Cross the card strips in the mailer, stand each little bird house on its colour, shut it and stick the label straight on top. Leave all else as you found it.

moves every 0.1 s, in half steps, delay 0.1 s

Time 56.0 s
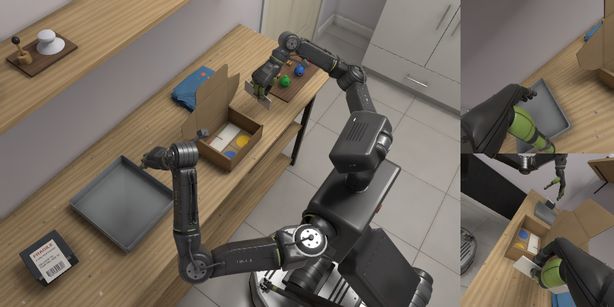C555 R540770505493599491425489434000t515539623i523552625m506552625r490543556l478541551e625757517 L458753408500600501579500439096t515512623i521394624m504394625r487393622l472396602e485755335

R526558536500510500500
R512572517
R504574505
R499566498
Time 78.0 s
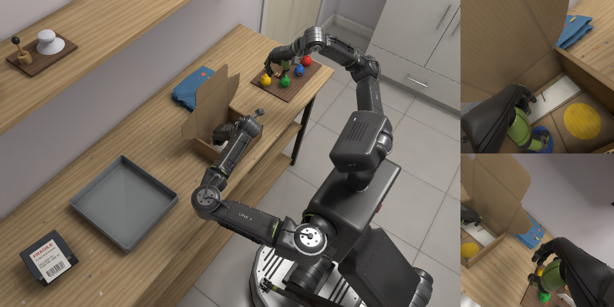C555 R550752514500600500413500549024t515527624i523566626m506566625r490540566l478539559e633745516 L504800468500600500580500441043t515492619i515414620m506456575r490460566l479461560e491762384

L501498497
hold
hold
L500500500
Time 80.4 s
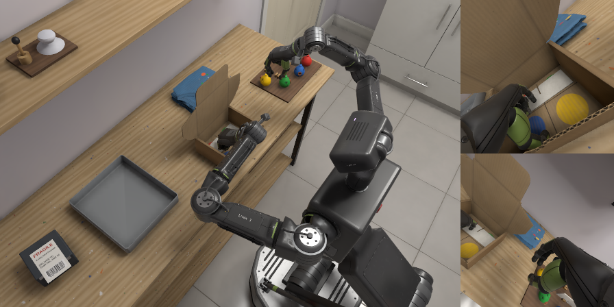C555 R550752514500600500413500549024t515527624i523566626m506566625r490540566l478539559e633745516 L509801465500600500581500441043t515492619i515413620m506456575r490460566l479461560e490764383

L492482502t500502502i500499502
L478484511i500499502
L468490518
L477496513
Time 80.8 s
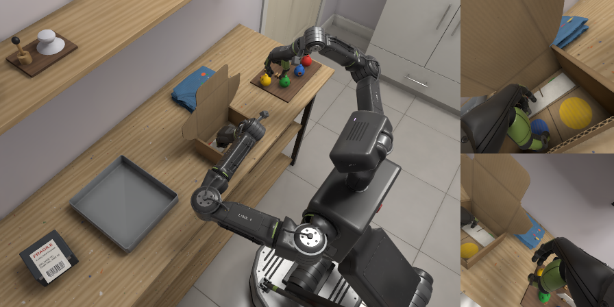C555 R550752514500600500413500549024t515527624i523566626m506566625r490540566l478539559e633745516 L507799466500600500581500441046t515494621i515412622m506456575r490460566l479461560e491763384

hold
L499498498
hold
L499500498501500502500t500502502i500495503
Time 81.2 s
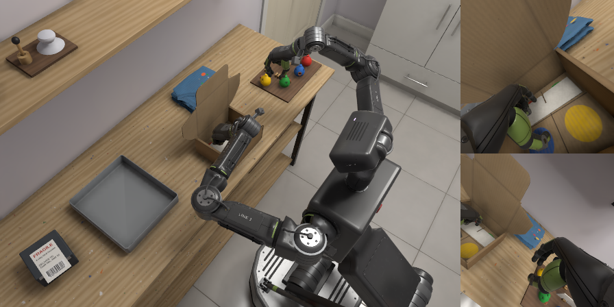C555 R550752514500600500413500549024t515527624i523566626m506566625r490540566l478539559e633745516 L504798468500600500580500441046t515494621i515411622m506456575r490460566l479461560e491763384

L500504500504500507500t500513503i501489503
L501508504509500514500t500512503
L500510506512500517500t502509502i500492500
L500512508514500517500t500504500
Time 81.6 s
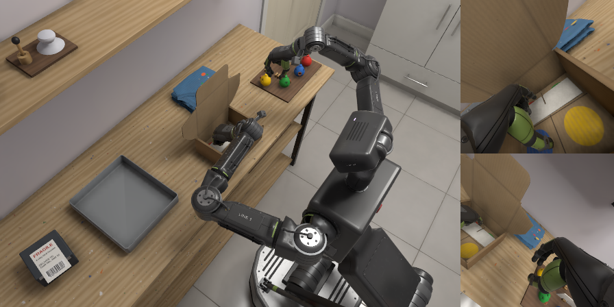C555 R550752514500600500413500549024t515527624i523566626m506566625r490540566l478539559e633745516 L504800469493600504580508441063t515506624i516400625m506456575r490460566l479461560e491763384

L502514506513500515500e500502500
L501520504509500514500e504506505
L502524499505500511500t504497501
Lt505495502
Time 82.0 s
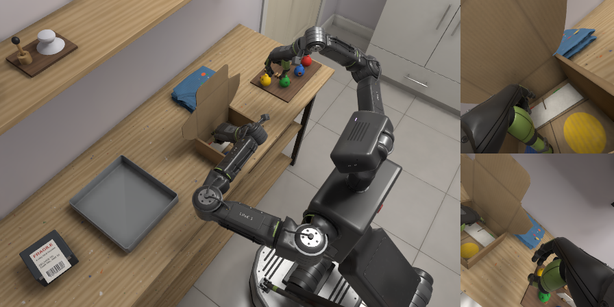C555 R550751513500600500413500548024t515527624i523566626m506566625r490540566l478539559e633745516 L503799471484598512579520442071t511513622i515397625m506456575r490460566l479461560e491763384

Lt507494502
Lt508493503
Lt509493503
L499526498t510492503
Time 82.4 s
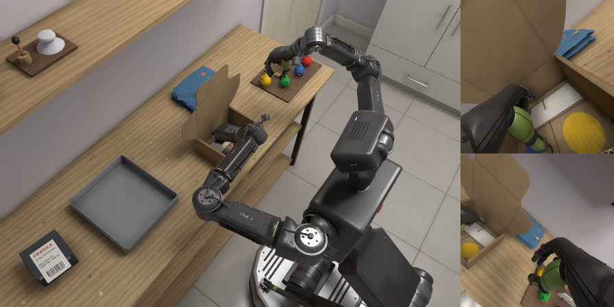C555 R550752513500600500413500549024t515527624i523566626m506566625r490540566l478539559e633745516 L503799471484598512579520442070t510512623i515397625m506456575r490460566l479461560e491763384

L499524498t511496502i501497499
L505516494502498506500t511496502i500497499
L506510494501498502500t512496502
L506510498494498495500t512497501
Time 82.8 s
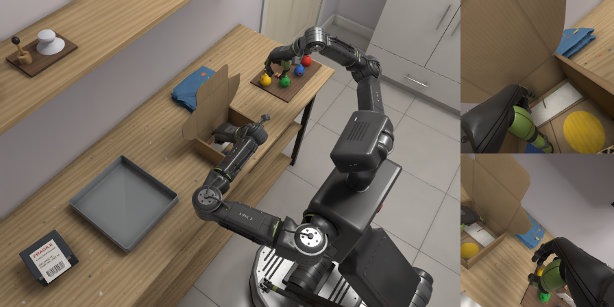C555 R550752513500600500413500549024t515527624i523566626m506566625r490540566l478539559e633745516 L504799471485598511579519442069t512510624i515395624m506456575r490460566l479461560e491763384

L502514499490498487500t511499501
L503514501486498481500t508500500
L503512501486498481500
L502506499492500488500t503501500
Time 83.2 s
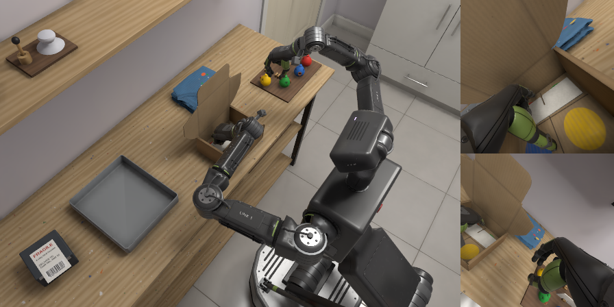C555 R550752514500600500413500549024t515527624i523566626m506566625r490540566l478539559e633745516 L504801471497600501581503441069t521509624i515394624m506456575r490460566l479461560e492764386

L501502497499500496500t500502499
Lt498502499
Lt496502499
Lt496502500
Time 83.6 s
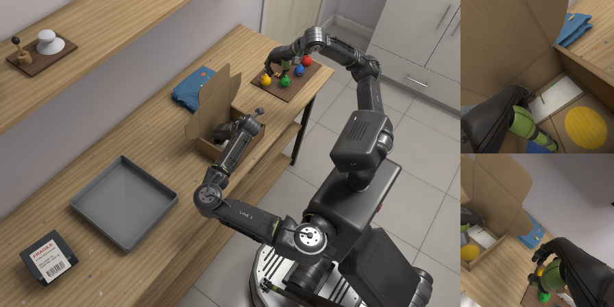C555 R550752514500600500413500549024t515527624i523566626m506566625r490540566l478539559e633745516 L505802471500600499581499441071t522511623i515394624m506456575r490460566l479461560e492764387

Lt496502500i501500500
Lt496501500
Lt496501499
Lt496500500
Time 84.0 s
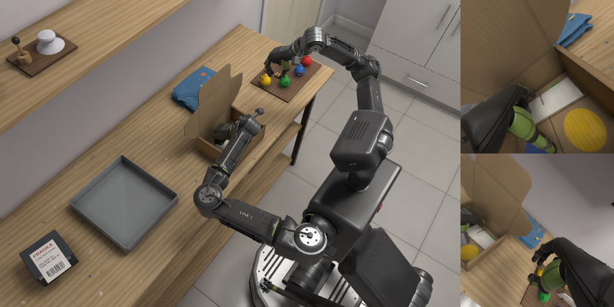C555 R550752514500600500413500549024t515527624i523566626m506566625r490540566l478539559e633745516 L505802471500600499581500441073t517513623i515394624m506456575r490460566l479461560e492764387

hold
hold
hold
L499494498499498498500
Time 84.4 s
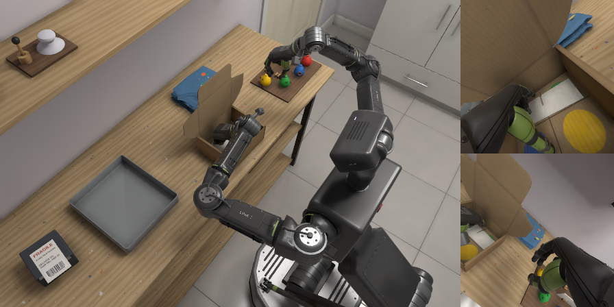C555 R550752514500600500413500549024t515527624i523566626m506566625r490540566l478539559e633745516 L504802471500600499581500441073t514513623i516394624m506456575r490460566l479461560e492764387

L502490499499498496500
L507494502t501500500
L511498503499500498500
L512500498
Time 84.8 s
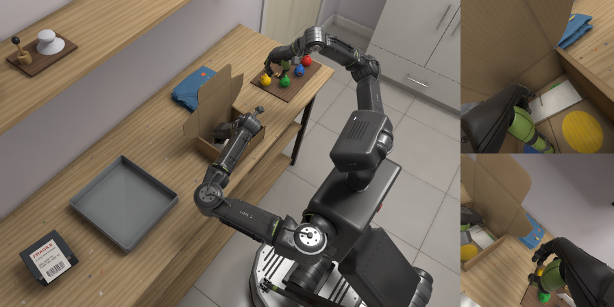C555 R550752514500600500413500549024t515527624i523566626m506566625r490540566l478539559e633745516 L505801471502600498581498442073t514513623i516394624m506456575r490460566l479461560e493764387

L513498494
L514498491
L515498489e501496502
L515498487e497492497
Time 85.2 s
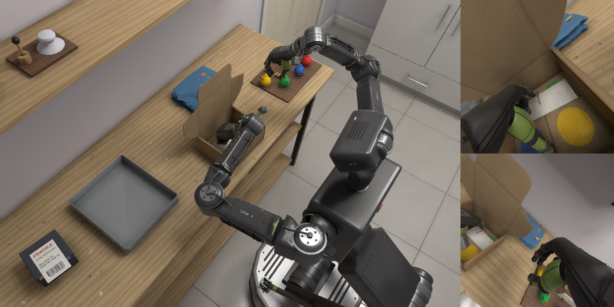C555 R550752514500600500413500549024t515527624i523566626m506566625r490540566l478539559e633745516 L508801470502600498581497442073t515513623i516394624m506456575r490460566l479461560e493764388

L513498488i499500500e500498500
L508494491
L501490497t500489502i499511502
L488488502503500503500t500483501i500512502
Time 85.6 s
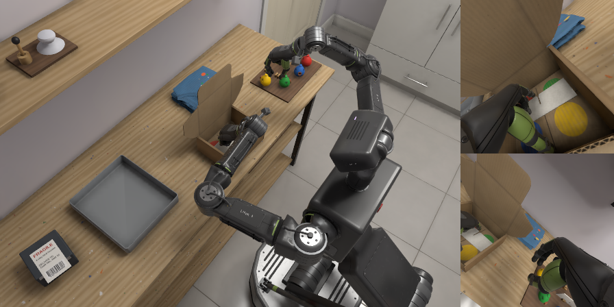C555 R550752513500600500413500549024t515527624i523566626m506566625r490540566l478539559e633744516 L511801469502600498582497442073t515512623i515394624m506456575r490460566l479461560e493763388

L478486505504500505500t500484499i500513501
L476490503t500490499i500507500m500500499l500500499
L480496504t501482500i501522500m500500497r500499498l500500498
L490498503t500501500i500503497m500500499r500499500l501500500
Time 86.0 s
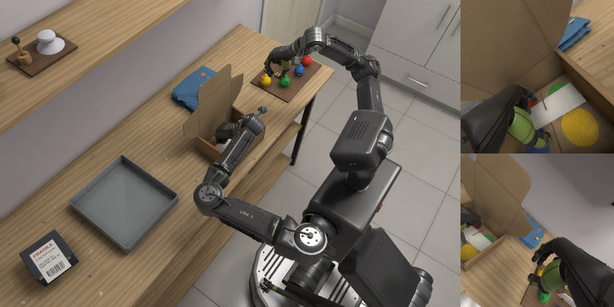C555 R550752514500600500413500549024t515527624i523566626m506566625r490540566l478539559e633745516 L506799470500600500582500442047t515495623i515409625m506456574r490460566l479461560e492762387

L497498499t500494500i500506500r500500499l501500500
Lt501486498i501512499m500500498r500500498l500500498
Lt500502499i500497500m500500501r500500501l500500501
Lt500497500i500504498m500500499r500500499l500500499
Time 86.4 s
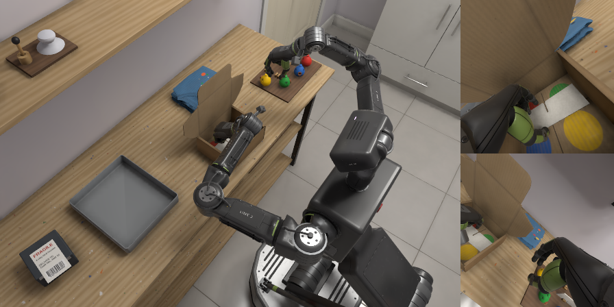C555 R550752514500600500413500549024t515527624i523566626m506566625r490540566l478539559e633745516 L505799470500600500582500442027t516482623i516424625m506456572r490460564l479461558e492762387

Lt501493500i501507497m500500497r500500497l500499498
Lt501488500i501513498m500500497r500500497l501500497
Lt501492500i501507499m500500497r500500497l501500497
Lt499500500i500499500m500500498r500500498l500500498
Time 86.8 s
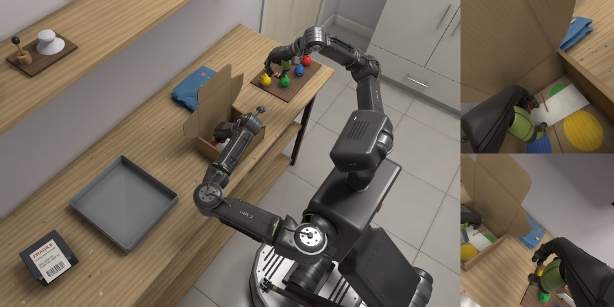C555 R550752514500600500413500549024t515527624i523566626m506566625r490540566l478539559e633745516 L505799470500600500582500442018t516476623i516431622m506456570r491460562l479461556e492762387

Lt499508501i499492502m500500499r499500499l500499500
Lt499517501i499483503m500500503r500500502l500500502
Lt500522501i499478503m500500505r500501503l500500502
Lt500518500m500500505r500500502
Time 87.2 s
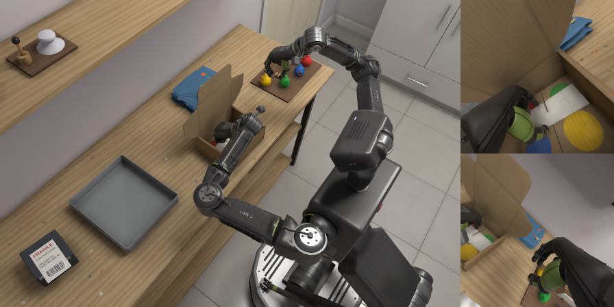C555 R550752514500600500413500549024t515527624i523566626m506566625r490540566l478539559e633745516 L505799470500600500582500442034t515486624i515419625m506456570r490460562l479460556e492762387

Li500491500r500500502l500500502
hold
Lr500500502
Ll500500501
hold
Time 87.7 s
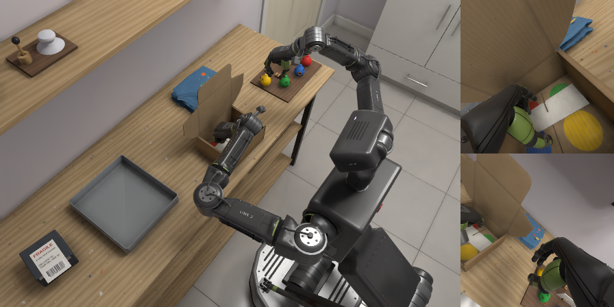C555 R550752514500600500413500549024t515527624i523566626m506566625r490540566l478539559e633745516 L505799470500600500582500442055t515501624i515406626m506456574r490460565l479461559e492762387

hold
L497500497503502501500t500495498i500508494
L494504495t500494497i500510491
L494506495500502500500t500494495i500506493
L497504497t500495493i500502495
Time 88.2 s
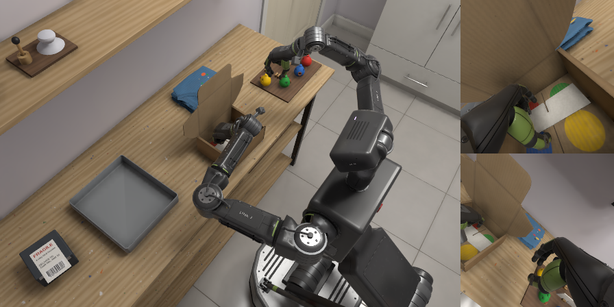C555 R550752514500600500413500549024t515527624i523566626m506566625r490540566l478539559e633745516 L505800470499600500581501441045t515495622i515416619m506456574r490460566l478461559e492763386

L499502498
Lt500497499i500503499
Lt498499499i500499500
Lt500499499i500499500
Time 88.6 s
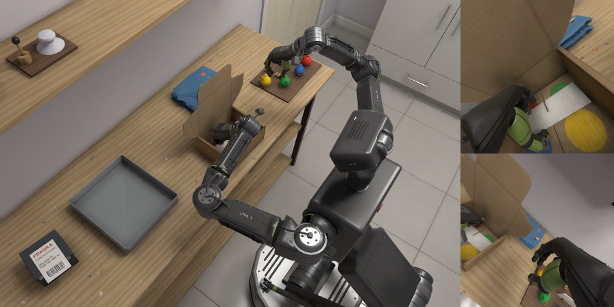C555 R550752514500600500413500549024t515527624i523566626m506566625r490540566l478539559e633745516 L504801470500600500581500441040t515491617i515417616m506456574r490460566l478461559e492763386

Lt500500498
hold
Lt500499497i500502497
L501504497t500496500i500504500
L501508497t500499498i500501498
L501510497
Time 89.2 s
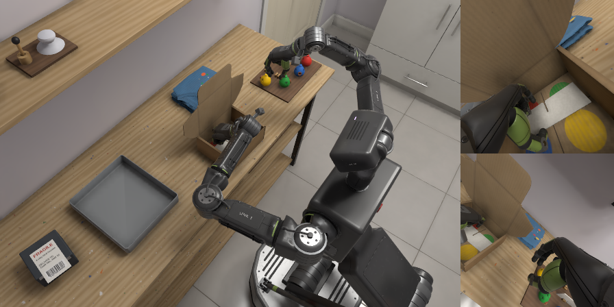C555 R550752514500600500413500549024t515527624i523566626m506566625r490540566l478539559e633745516 L504801470500600500581500441038t515489614i515418615m506456574r490460566l478461559e492764386

L501508497
hold
hold
L499498496
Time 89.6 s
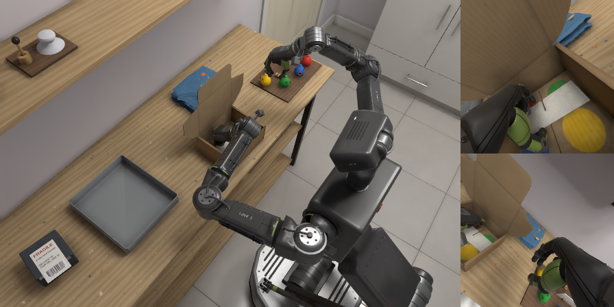C555 R550752514500600500413500549024t515527624i523566626m506566625r490540566l478539559e633745516 L505803470500600500581500441037t515489613i515417614m506456574r490460566l478461559e492765386

hold
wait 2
L501500497
L501502497
L501504497
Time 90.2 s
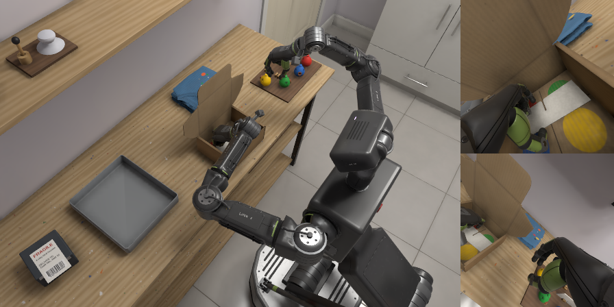C555 R550752514500600500413500549024t515527624i523566626m506566625r490540566l478539559e633745516 L504803470500600500581500441038t515489613i515417614m506456574r490460566l478461559e492765385

L499504498
L499498498
hold
hold
L501498497
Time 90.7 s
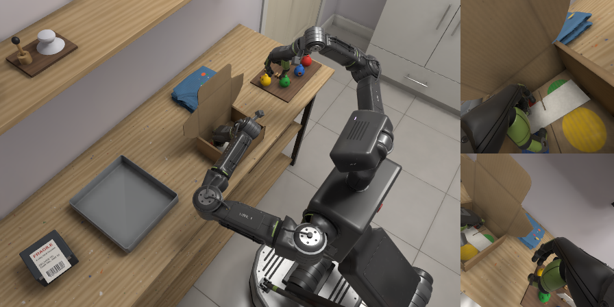C555 R550752514500600500413500549024t515527624i523566626m506566625r490540566l478539559e633745516 L504804470500600500581500441038t515489613i515417614m506456574r490460566l478461559e492765386

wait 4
L499500498
hold
hold
L499502498t501499500
hold
hold
Lt501495494i500505494
hold
L501498497t501496495i501505495
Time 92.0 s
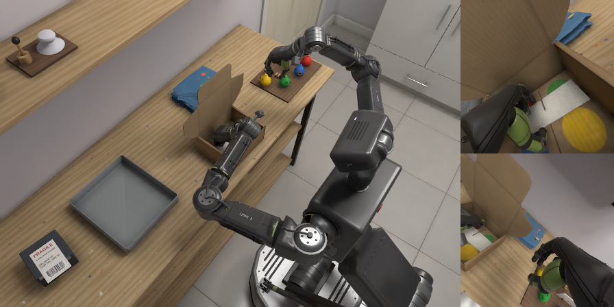C555 R550752514500600500413500549024t515527624i523566626m506566625r490540566l478539559e633745516 L504804470500600500581500441036t515488612i515418613m506456574r490460566l478461559e492765386

L501496497t501496498i501504498
Lt500498499i500501499
Lt500498500i500503500
Lt500495500i500505500
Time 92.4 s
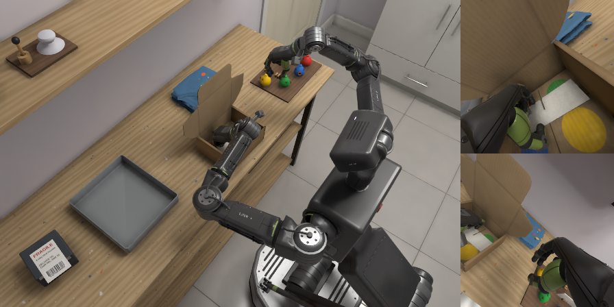C555 R550752514500600500413500549024t515527624i523566626m506566625r490540566l478539559e633745516 L504804470500600500581500441027t516482606i516424607m506456574r490460566l478461559e492765386

hold
Li501505500
Li501505500
Li501505500
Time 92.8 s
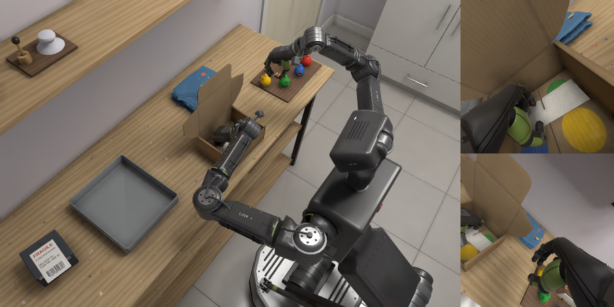C555 R550752514500600500413500549024t515527624i523566626m506566625r490540566l478539559e633745516 L504804470500600500581500441020t516477607i517430607m506456574r490460566l478461559e492765386

Lt500499500i500505500
Lt501497500i500505500
Lt501496500i500505500
Lt501495500i501505500
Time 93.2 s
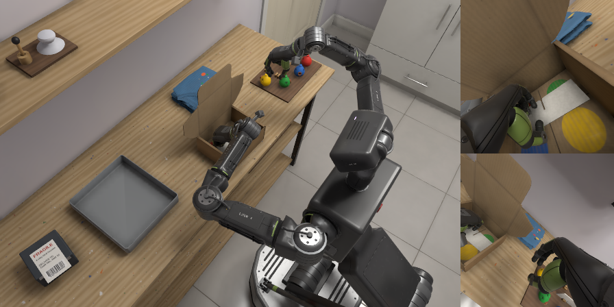C555 R550752514500600500413500549024t515527624i523566626m506566625r490540566l478539559e633745516 L504804470500600500581500441015t517475607i518436608m506456574r490460566l478461559e492765386

Li501505500
Lt500496500i500505500
Lt500502500i500505500
Li501505500
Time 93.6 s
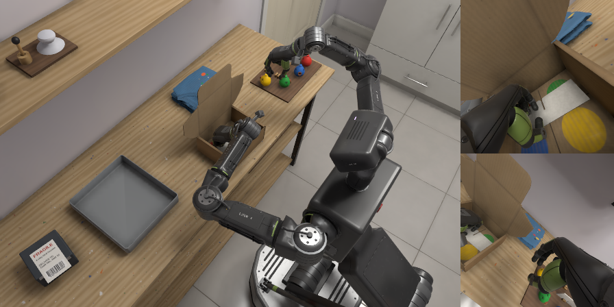C555 R550752514500600500413500549024t515527624i523566626m506566625r490540566l478539559e633745516 L504804470500600500581500441007t517470607i518441608m506456574r490460566l478461559e492765386

Li501505500
Li501505500
Lt500498499i500501499
Lt500495498i500502498m500500498r500499499l500500499
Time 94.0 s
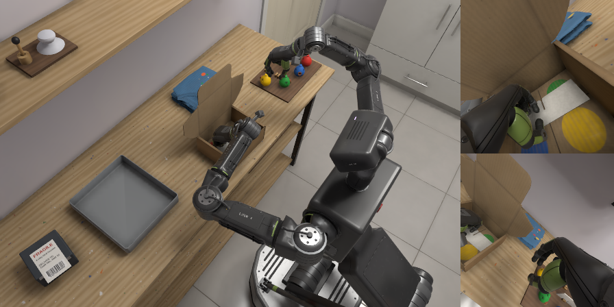C555 R550752514500600500413500549024t515527624i523566626m506566625r490540566l478539559e633745516 L504804470500600500581500441007t517474607i519447608m506456574r490460566l478461559e492765386

Lt500495500i500502500m500500501r500499500l500500501
Lt500496501m500500501
Lt500496501m500500501r500500501
Lt500495500
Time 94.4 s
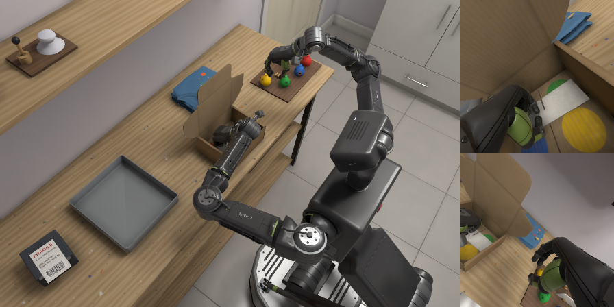C555 R550752514500600500413500549024t515527624i523566626m506566625r490540566l478539559e633745516 L504804470500600500581500441000t517468607i519449608m506457574r490459566l478461560e492765386

Lt500495500
L501500497t500495500
L501502497t500495500
Lt500495500
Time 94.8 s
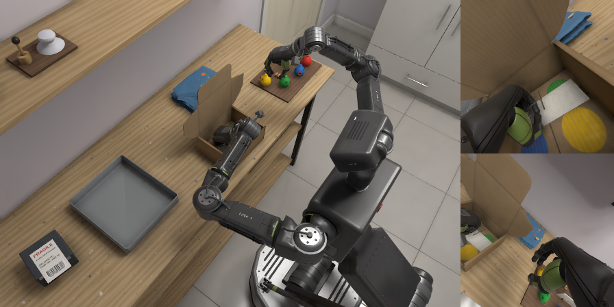C555 R550752514500600500413500549024t515527624i523566626m506566625r490540566l478539559e633745516 L504804470500600500581500441000t517463607i519449608m506456574r490460566l478461560e492766386

Lt500495500
Lt500498498i500502498l501500499
Lt501498498i501503498m500500497r500500497l501500498
L499498498l501500497
L499496498m500500497
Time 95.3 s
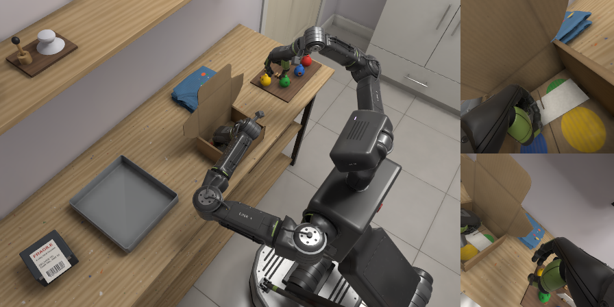C555 R550752514500600500413500549024t515527624i523566626m506566625r490540566l478539559e633745516 L505805470500600500581500441000t517460607i519449608m506456574r490460566l479461559e492766386

L501490497i500503499m500500497r500500497l500500498
L501486497t500500499i500501499r499500498
L499488498t499509503i498490502m500500501r499500500l500500501
Lt498518504i497476503m500501503r500500502
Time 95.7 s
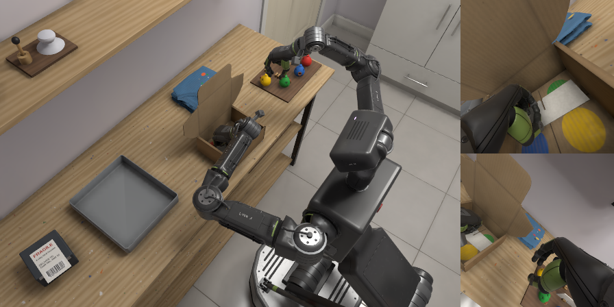C555 R550752514500600500413500549024t515527624i523566626m506566625r490540566l478539559e633745516 L505803470500600500581500441000t518461606i520449608m506456570r490460562l479460556e492765386

Lt498524503i497475503m500500505r500500504
Li497480501r500500502l500500502
Lt499511499r500500502
Lt500504499i499496499
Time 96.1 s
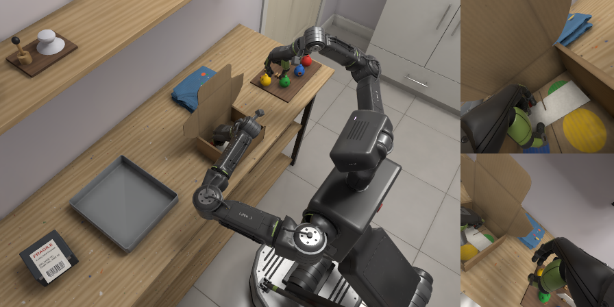C555 R550752514500600500413500549024t515527624i523566626m506566625r490540566l478539559e633745516 L504803470500600500581500441028t516483610i516424611m506457574r490460565l479461558e492765386

hold
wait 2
L499500498
L499504498503500501500
L499506498
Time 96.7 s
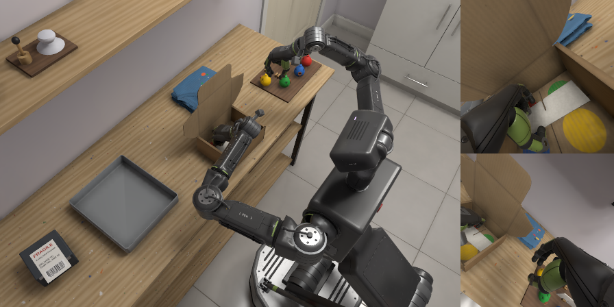C555 R550752514500600500413500549024t515527624i523566626m506566625r490540566l478539559e633745516 L504803470500600500581500441033t516486609i516420610m506456575r490460566l479461559e492765386

L499506498
L501504497
L501504497
L501506497
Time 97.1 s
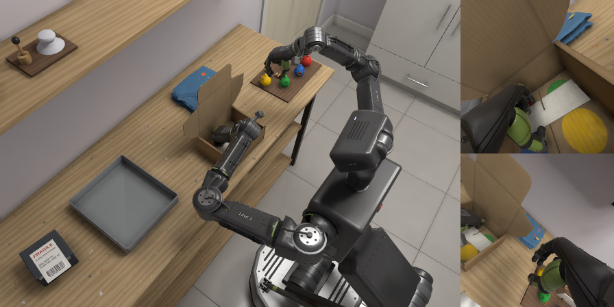C555 R550752514500600500413500549024t515527624i523566626m506566625r490540566l478539559e633745516 L504804470499600501581501441033t516486609i516420610m506456575r490460566l479461559e492766385

L501498497
hold
L499498498
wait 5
L501500497
L501502497
hold
L499502498
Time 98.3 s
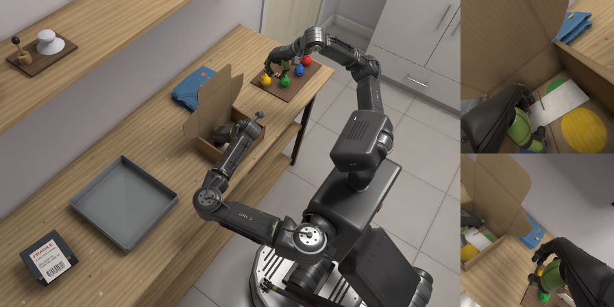C555 R550752514500600500413500549024t515527624i523566626m506566625r490540566l478539559e633745516 L504805470499600501581501441034t516486609i516420610m506456575r490460566l479461559e492766385

Lt500500501
Lt499500501
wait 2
L499502496497500499500
L499504496497500497500
hold
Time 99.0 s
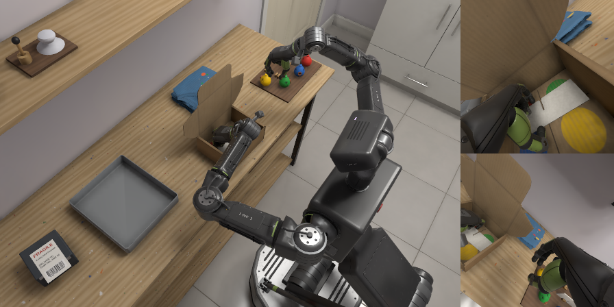C555 R550752514500600500413500549024t515527624i523566626m506566625r490540566l478539559e633745516 L504805471500600500581500441033t515486609i516420610m506456575r490460566l479461559e492766386

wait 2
Lt501495498i501505498
hold
Lt501497499i500500499
L499502498t500498500i500502500m500500499
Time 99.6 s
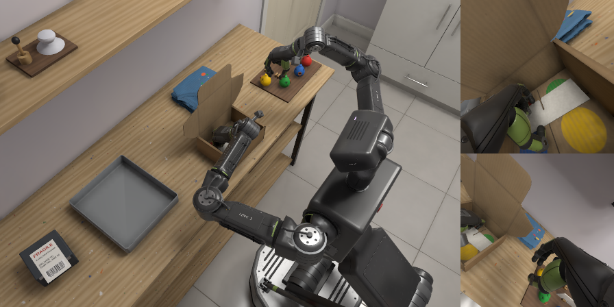C555 R550752513500600500413500549024t515527624i523566626m506566625r490540566l478539559e633745516 L504805470501600500581499441032t516485608i516420608m506456575r490460566l479461559e492766386

L499502498t500496500i500505500m500500497r500500497l500500498
hold
L499504498m500500497r500500497l501500497
Lm500500497r500500497
Lm500500497r500500497l501499498
Lm500500497l500500498
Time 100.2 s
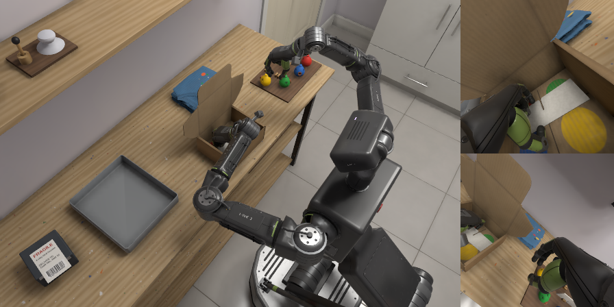C555 R550752513500600500413500549024t515527624i523566626m506566625r490540566l478539559e633745516 L504805470501600500581499441032t515485608i516421609m506456571r490460562l479460556e492766386

Lm500500497r500500497l500500498
hold
Lm500500497r500499498l500499498
L499498498
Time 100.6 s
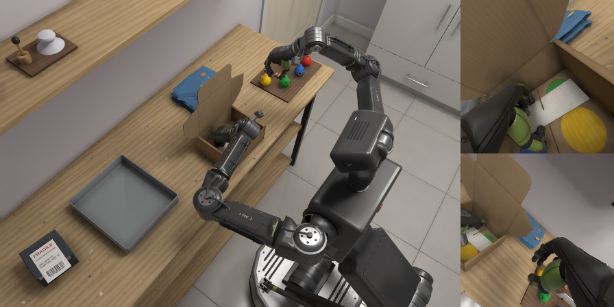C555 R550752514500600500413500549024t515527624i523566626m506566625r490540566l478539559e633745516 L504805470501600500581499441032t515485608i516421609m506456567r490460559l479460554e492766386

L499496498
L499492498m500499499r499499499l500499499
L501486496
L501480496
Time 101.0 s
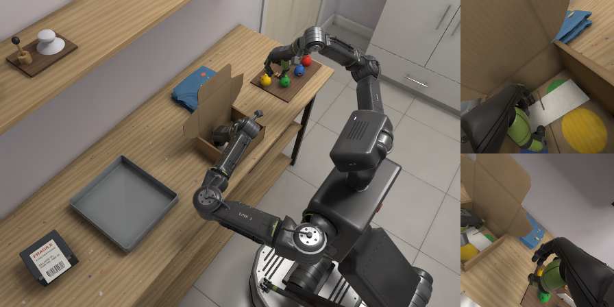C555 R550752514500600500413500549024t515527624i523566626m506566625r490540566l478539559e633745516 L504804471501600500581499441032t515485609i516421609m506456565r490459558l478459552e492766386

L499480498
L500482500
L499488498
hold
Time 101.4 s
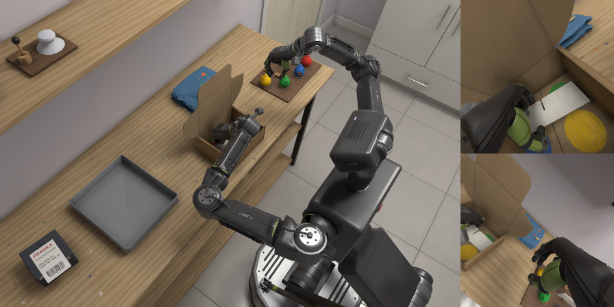C555 R550752514500600500413500549024t515527624i523566626m506566625r490540566l478539559e633745516 L504801471501600500581499441032t515485609i516421609m506455564r490458557l478458552e492764386

hold
L501494497
L503476495
L504456492
